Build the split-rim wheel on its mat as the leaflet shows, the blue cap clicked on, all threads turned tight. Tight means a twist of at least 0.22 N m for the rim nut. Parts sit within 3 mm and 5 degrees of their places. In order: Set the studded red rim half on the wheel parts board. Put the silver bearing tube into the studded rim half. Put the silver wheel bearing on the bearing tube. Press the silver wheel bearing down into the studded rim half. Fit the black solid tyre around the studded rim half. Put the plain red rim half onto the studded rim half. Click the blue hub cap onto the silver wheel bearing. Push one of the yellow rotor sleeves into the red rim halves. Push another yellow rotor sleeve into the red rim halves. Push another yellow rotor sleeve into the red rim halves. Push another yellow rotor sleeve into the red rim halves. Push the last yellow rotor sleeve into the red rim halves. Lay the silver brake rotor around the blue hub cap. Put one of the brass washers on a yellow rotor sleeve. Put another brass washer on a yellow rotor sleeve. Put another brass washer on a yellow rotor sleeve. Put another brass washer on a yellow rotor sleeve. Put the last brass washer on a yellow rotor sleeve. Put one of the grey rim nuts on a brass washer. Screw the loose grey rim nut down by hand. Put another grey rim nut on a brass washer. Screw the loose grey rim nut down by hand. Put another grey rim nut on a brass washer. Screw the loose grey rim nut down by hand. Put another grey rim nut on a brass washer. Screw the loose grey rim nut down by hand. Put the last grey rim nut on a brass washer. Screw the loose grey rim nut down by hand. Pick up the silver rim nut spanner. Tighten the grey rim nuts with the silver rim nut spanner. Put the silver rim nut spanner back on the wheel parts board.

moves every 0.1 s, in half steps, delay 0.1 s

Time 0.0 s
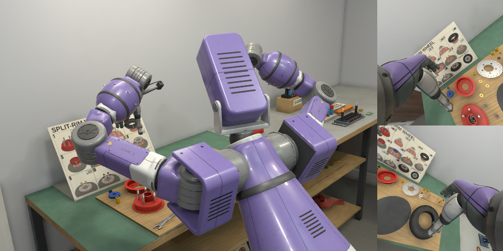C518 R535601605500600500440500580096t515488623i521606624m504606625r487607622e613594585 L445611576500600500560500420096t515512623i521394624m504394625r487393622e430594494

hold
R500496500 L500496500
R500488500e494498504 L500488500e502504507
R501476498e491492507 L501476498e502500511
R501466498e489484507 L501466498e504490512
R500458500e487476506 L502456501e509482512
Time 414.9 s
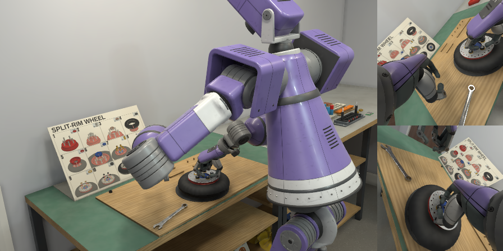C518 R510665578494599513400494499007t517531606i518562608m507544565r490541558e601615615 L473651551500600500524500403008t517470606i518436608m506457574r490460566e473593453

R497498500505390485500m499500506r500499506
R497498500505390485500m499501505
R499498501505394487500r500500503
R497500500505394487500
R499500499506394486500i500500499r500500501
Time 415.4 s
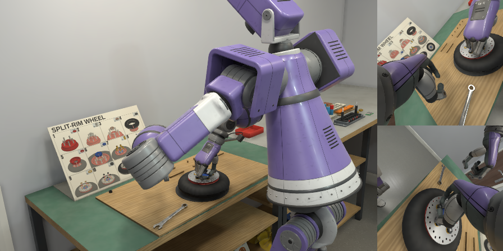C518 R510665578493599514443508418006t517532607i518563608m506543574r490540566e584593628 L473651551500600500524500403008t517470606i518436608m506457574r490460566e473593453

R497498497506392483500
R499498496506392483500
R500498494505390485500
R502500496506392486500
R501500499506420489500
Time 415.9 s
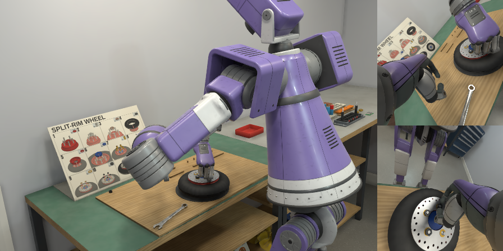C518 R510665577493599513537515408006t517532607i518563608m506543574r490540566e561590620 L473651551500600500524500403008t517470606i518436608m506457574r490460566e473593453

R500498500503466494500e467490482
R500500500500492497500
R500500500
hold
Rt500501499i500499500
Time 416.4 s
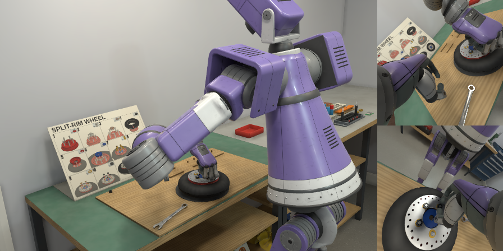C518 R510665577493599513560514421006t517532607i518563608m506543574r490540566e557588618 L473651551500600500524500403008t517470606i518436608m506457574r490460566e473593453

R500500500500502500500t500505499i500495500
R500500500501508501500t500505500
R500500500500520503500i500495500
R499500501497536506500t500498500i500499500
R500502503495562507500t501502497i501496497m500500499r500500499
R500502503494588511500t501505496i501493496m500500497r500500497e575506540
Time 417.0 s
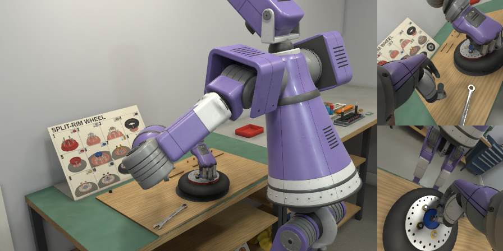C518 R510665577493599513542515411002t517534607i518560608m506543574r490540566e563590622 L473651551500600500524500403008t517470606i518436608m506457574r490460566e473593453

R498500504494604514500t501506496i501492496
R501500504494608514500t501508496i501492496m500500497r500500497
R503500503492606515500i502491496m500500497r500500497
R503500500492602515500t502508496m500500497e598554497
R503500500492606515500m500500497r500500497e602586471
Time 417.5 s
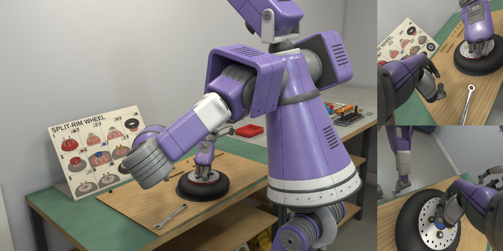C518 R510665578494599514452509413001t517535606i519558608m506543569r490540562e586595628 L473651551500600500524500403008t517470606i518436608m506457574r490460566e473593453

R504502502492608515500t502509496m500500497r500500497
R504502502492608515500m501500497
R503502500492608515500m501500497r500501497
R503500500495584513500
R501500499498542507500i501491495m500501498
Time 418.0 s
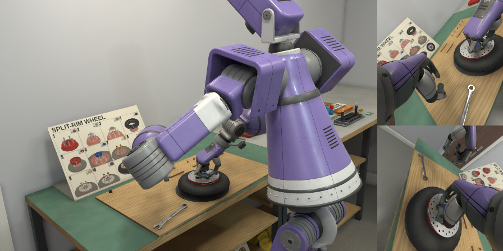C518 R510665578494599512401495488001t516535606i519558608m507544564r490541557e603617613 L473651551500600500524500403008t517470606i518436608m506457574r490460566e473593453

Rr500501499
hold
hold
hold
Rt502506497i501494496r500501500 L491490505500496500500t500502500i500498499
Rt500502499i500498499r500501500 L477486513500492500500
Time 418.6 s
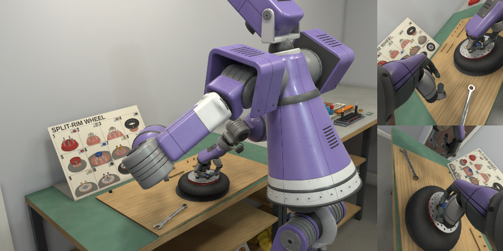C518 R510664578493599513400494498001t516535606i519558608m507545563r490542556e603618611 L473651551500600500524500403008t517470606i518436608m506457574r490460566e473593454

Rt500499500i500501500r500499500 L454500526500486500500t500502500i500498500
R500498500t500498500i500502500r500499500 L436524537500480500500
R501482501t500497500i500503500 L423536544500474500500
R505466509499502499500t500495501i499506500m500499503r500499502 L416540548500472500500
R521462532497506497500t501497501i499504500m500500506r500499505 L416540550500472500500
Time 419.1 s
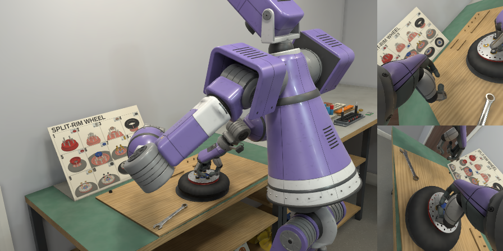C518 R511662578494599512400494498005t516533606i519561608m507544563r490542556e603617612 L457655560501600500541500409012t517472606i518434608m506456574r490460566e473603465

R542470557494512497500m500498507r500499507 L417540549501472501500
R558476577492516497500t501499500m500500506r500499506 L416542550500470503500
R563482583492518497500m499500505r500500505 L417540549500472503500e498524578
R564484587492520497500r500500503 L416540548500472503500
R564484587492520497500m500500502 L415540546501472501500
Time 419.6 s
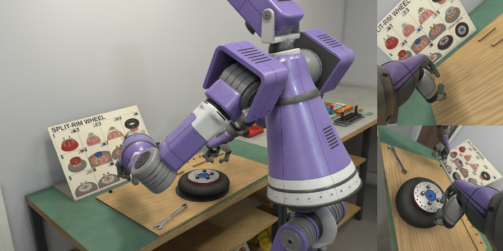C518 R524655595497600507401497511009t517530606i518564608m506543572r490540565e621605620 L435665573501600500563499422012t517472606i518434608m506456574r490460566e473611485

R563484586492518497500 L420538546501474501500
R556486576492516497500m500500501 L429534541500476503500
R544490560493514498500e544442509 L445526532500480503500
R531492542496510498500 L461518523500486503500
R518496522 L480508511
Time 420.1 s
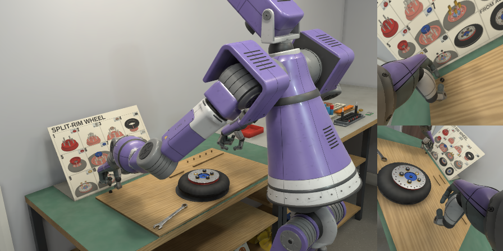C518 R538651614500600500403500526009t517530606i518564608m506543574r490540566e635589623 L417674584501600500578499437012t517472606i518434608m506456574r490460566e474610506

L493504504
hold
hold
L499512499
L499524499
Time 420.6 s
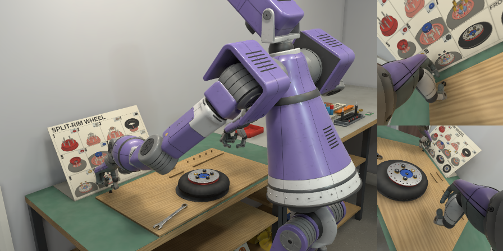C518 R540651616500600500404500527009t517530606i518564608m506543574r490540566e636588623 L416675585500600500578500438012t517472606i518434608m506456574r490460566e474610508

L500528500
L500522500
hold
L500504500
hold
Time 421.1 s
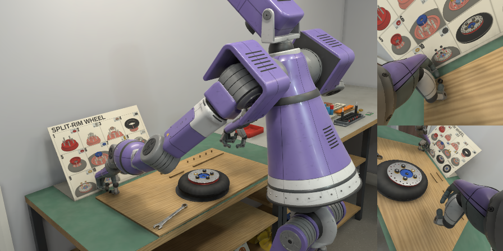C518 R539651616500600500404500527009t517530606i518564608m506543574r490540566e636588623 L416680584500600500578500438012t517472606i518434608m506456574r490460566e475611510

hold
Lt500497500
Lt500495500
hold
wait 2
Lt500499500
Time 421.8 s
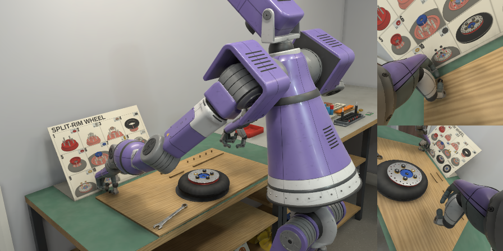C518 R539651616500600500404500527009t517530606i518564608m506543574r490540566e636588623 L416680584500600500578500438007t517467606i518434608m506456574r490460566e475611510

Lt500499500
Lt500499500
Lt500498500
hold
hold
Lt500499500
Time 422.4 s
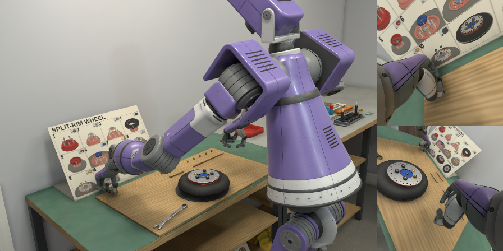C518 R539651616500600500404500527009t517530606i518564608m506543574r490540566e636588623 L416680584500600500578500438005t517465606i518434608m506456574r490460566e475611510

hold
Lt500499500
Lt500503499i500502499
Lt500500498i500504498m500500498r500500498
Lm500500497r500500497
Li500503499m500500497r500500497
Li500502500m500500497r500500497
Lt500499502i500503502m500500503r500500503
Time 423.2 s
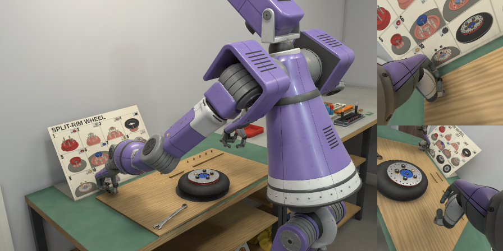C518 R539651616500600500404500527009t517530606i518564608m506543574r490540566e636588623 L416680584500600500578500438002t517465605i518438606m506457571r490460563e475611510

Lt500499502i500503502
Lt500502502i500501501
Lt500501499i500501498
Lt501498498i501502498m500500497r500500497
L500500500
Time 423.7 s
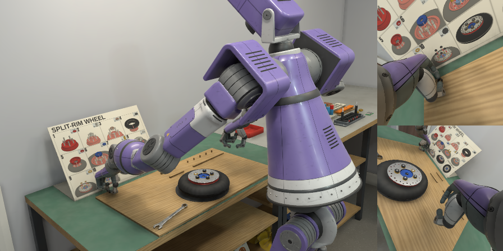C518 R540651616500600500404500527009t517530606i518564608m506543574r490540566e636588623 L416680584500600500578500438002t517465606i518439607m506457574r490460566e475611510

L500490500t500497499i500503500m500500497
L503478500m500500497r500500497
L516468499500502500500t500497499i500503499m500500497
L535466503501506499500m500500497r500500497
L562474502501510499500m500500497r500499497
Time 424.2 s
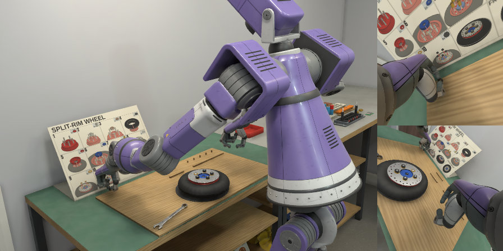C518 R539651616500600500404500527009t517530606i518564608m506543574r490540566e636588623 L418675585500600500578500437001t517464606i518440608m506457568r490460561e475611505

L589480505500514500500m500500497
L605484504499518499500m500499498
L609484506499518499500m500499498r500499499e510516461
L606486506500518500500e511512468
L609486506500518500500e514514474
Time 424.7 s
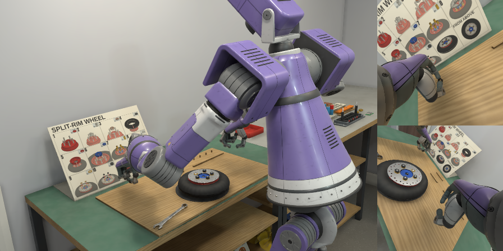C518 R540651616500600500404501527009t517530606i518564608m506543574r490540566e636588623 L442670586500600500568500427001t517464606i518440608m506456565r490458558e478616494

L607482504499518499500
L607486504499518499500
L607484507500520497500
L604486507500518497500
L607486504499518499500
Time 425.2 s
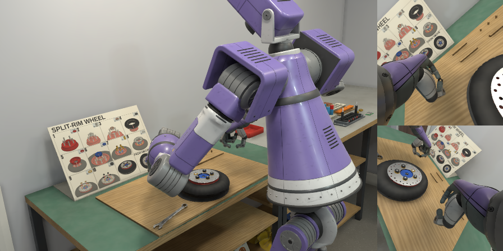C518 R539651616500600500404500527009t517530606i518564608m506543574r490540566e636588623 L470666587500600500555500417001t518464606i518440608m506456564r490458558e483621491

L603484506500518500500
L597486505500518500500
L583488505500514500500
L562494502499510499500
L540500502499506499500
